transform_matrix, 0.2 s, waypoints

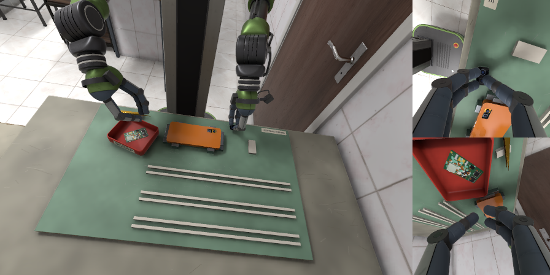R 441 -92 953, 8 63 -78, -96 26 11, 8, tips 0 -13 145, 12 12 147, -12 12 147. L 378 197 883, -1 0 -100, 99 17 -1, 4, tips 0 11 146, 12 -10 147, -12 -10 147. Base. Camera 797 59 1388, -57 7 -82, -6 99 13
right matrix: -0.277 -0.958 0.080 0.441 -0.733 0.264 0.626 -0.092 -0.621 0.115 -0.776 0.953; gripper: 0.008; thumb: 0.000 -0.013 0.145; index: 0.012 0.012 0.147; middle: -0.012 0.012 0.147
left matrix: -0.167 0.986 -0.006 0.378 0.986 0.167 -0.001 0.197 0.000 -0.006 -1.000 0.883; gripper: 0.004; thumb: 0.000 0.011 0.146; index: 0.012 -0.010 0.147; middle: -0.012 -0.010 0.147
base: 0.000 0.000 0.000

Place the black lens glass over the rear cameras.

right matrix: -0.277 -0.958 0.080 0.440 -0.733 0.264 0.626 -0.093 -0.621 0.115 -0.775 0.953; gripper: 0.009; index: 0.012 0.013 0.147; middle: -0.012 0.012 0.146
left matrix: -0.172 0.985 -0.010 0.390 0.985 0.172 -0.003 0.168 -0.001 -0.010 -1.000 0.903; gripper: 0.000; thumb: 0.000 0.001 0.141; index: 0.012 -0.002 0.144; middle: -0.012 -0.003 0.144
base: 0.000 0.000 0.001
